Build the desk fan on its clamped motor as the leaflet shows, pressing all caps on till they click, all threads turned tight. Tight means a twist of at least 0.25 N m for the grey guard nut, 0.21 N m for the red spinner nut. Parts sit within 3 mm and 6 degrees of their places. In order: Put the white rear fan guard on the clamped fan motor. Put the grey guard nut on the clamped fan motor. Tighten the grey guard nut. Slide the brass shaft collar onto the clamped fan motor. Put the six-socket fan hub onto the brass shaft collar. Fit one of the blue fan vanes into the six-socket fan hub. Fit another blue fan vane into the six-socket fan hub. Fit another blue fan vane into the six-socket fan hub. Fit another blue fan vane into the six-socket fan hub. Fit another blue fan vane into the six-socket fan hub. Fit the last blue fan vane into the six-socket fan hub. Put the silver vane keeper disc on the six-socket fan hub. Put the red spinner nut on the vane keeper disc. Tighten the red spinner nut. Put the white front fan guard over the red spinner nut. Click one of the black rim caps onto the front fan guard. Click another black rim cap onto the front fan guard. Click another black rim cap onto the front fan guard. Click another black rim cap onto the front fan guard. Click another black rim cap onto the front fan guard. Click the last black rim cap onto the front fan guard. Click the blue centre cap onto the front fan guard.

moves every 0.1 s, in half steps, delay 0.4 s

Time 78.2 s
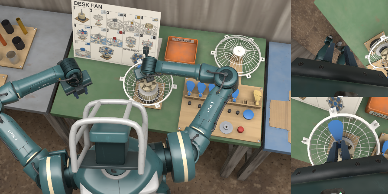C564 R487858448490594532594499533011e563794406 L422836413499600500588501548029e360774372

hold
hold
hold
R500492500e501486498
R500480500e499486498
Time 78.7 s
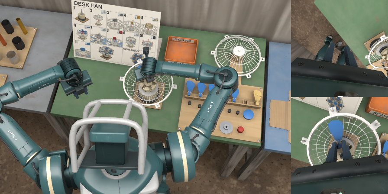C564 R487859448490594532594499533018e563794406 L422836413499600500588501548029e360774372

R514462498500502500500e512484490
R534446494500506500500e531476476
R564448490500510500500
R595464483500514500500
R615484481498516501500
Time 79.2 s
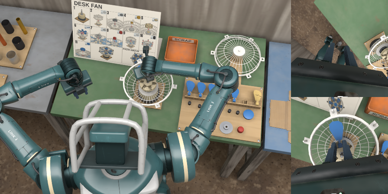C564 R488855447490594532595499532018e564791405 L422836413499600500588500548029e360774372

R621500479498516499500
R619512480498516499500
R619518480499516498500
R619524478499516498500
R617526478498516499500
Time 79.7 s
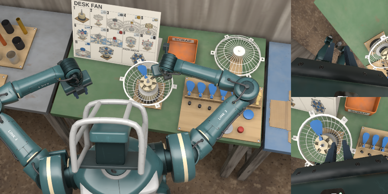C564 R513847443493594532598500521018e583791389 L422836413499600500588501548029e360774372

R615530479498516501500
R615534479500516500500
R615536479499516498500
R613540479498516499500
R611544480498516499500e507522431
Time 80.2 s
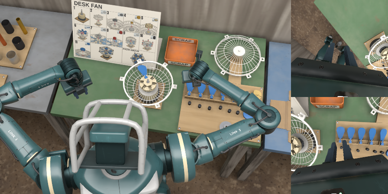C564 R545853437498595532600500506018e597800365 L422836413500600500588500548029e359774372

R609550481500516500500
R599554481500516500500
R585558483498514499500
R557554489499510498500
R529544493
